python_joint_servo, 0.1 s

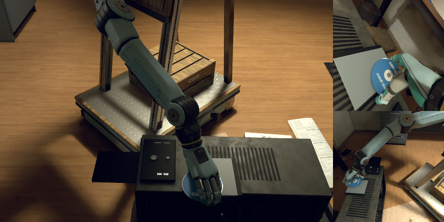R joints -55 95 56 37 98 -30 -158, 525 771 516, 4 0 -100, 21 98 1, 96, tips 16 -20 118, 21 111 122, 4 111 123, -13 106 121, -28 103 103. Torso joints 460. Camera 1060 1170 1367, -52 -55 -65, -73 69 1
arm.servo_j([-0.967, 1.660, 0.985, 0.648, 1.719, -0.526, -2.765])
arm.gripper.move(0.096)
arm.move_thumb(0.016, -0.020, 0.118)
arm.move_index(0.021, 0.111, 0.122)
arm.move_middle(0.004, 0.111, 0.123)
arm.move_ring(-0.013, 0.106, 0.121)
arm.move_little(-0.028, 0.103, 0.103)
torso.move(0.460)

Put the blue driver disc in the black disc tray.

arm.servo_j([-0.963, 1.649, 0.982, 0.663, 1.716, -0.531, -2.755])
arm.move_thumb(0.015, -0.019, 0.118)
arm.move_index(0.021, 0.107, 0.123)
arm.move_ring(-0.012, 0.104, 0.121)
arm.move_little(-0.028, 0.104, 0.102)
